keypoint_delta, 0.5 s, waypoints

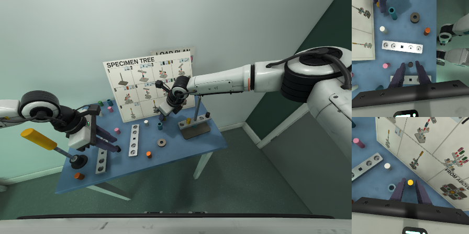R -63 477 408, -33 91 27, 63 0 77, 36. L -260 448 228, 24 97 10, 40 0 -92, 36. Base. Head 0 50. Camera 1308, 0 76 65, 100 0 0

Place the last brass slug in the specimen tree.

R501488501514499518484499481 L500500500500500500500500500
